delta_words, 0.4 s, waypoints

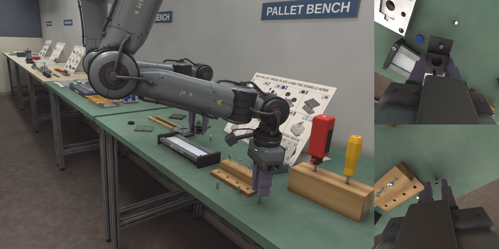R 201 363 662, 0 100 0, 20 0 -98, 22. L 55 334 1068, 0 100 0, 90 1 -43, 43. Base. Camera 408, 1 29 96, 100 -4 0

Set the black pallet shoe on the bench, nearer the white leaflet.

R right 0 L right 67 down 8 near 37 cw 25 close 10 B500500500
